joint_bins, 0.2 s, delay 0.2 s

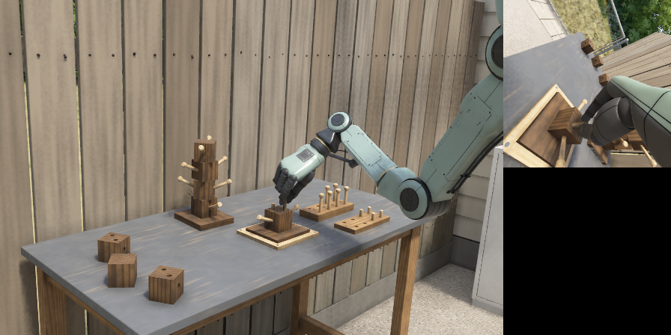R joints 4 24 92 46 -99 -97, 656 110 111, 40 12 -91, -17 98 6, 0, tips 20 43 149, 22 67 150, 8 53 78, -14 51 70. Torso joints 691. Camera -493 1048 569, 79 -56 -24, -57 -82 4

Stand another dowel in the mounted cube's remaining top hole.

128 128 127 128 129 127 0 128 128 128 128 128 128 128 128 128 128 128 128 128
